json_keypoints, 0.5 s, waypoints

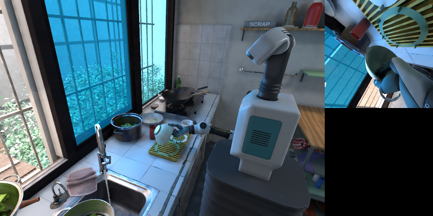R 497 -248 219, 78 35 51, 44 27 -86, 0, tips 17 41 123, 24 56 124, 6 56 124, -10 43 56, -22 42 51. Base. Camera 41 694 819, 44 -80 -41, -88 -48 2
{"arm": {"points": [403.4, -290.7, 157.8, 493.0, -250.9, 227.7, 501.7, -245.4, 210.5], "thumb": [17.2, 41.3, 122.9], "index": [24.4, 55.6, 124.5], "middle": [6.0, 56.2, 124.2], "ring": [-10.5, 43.1, 55.7], "little": [-22.0, 41.9, 50.9]}, "base": [0.0, 0.0, 0.000]}

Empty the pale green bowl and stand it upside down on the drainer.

{"arm": {"points": [413.4, -296.2, 137.6, 496.3, -259.6, 216.9, 506.0, -252.5, 200.9], "thumb": [20.9, 65.2, 110.8], "index": [22.3, 46.6, 120.9], "middle": [5.7, 47.7, 120.7], "ring": [-10.6, 42.8, 55.8], "little": [-21.3, 41.1, 51.1]}}
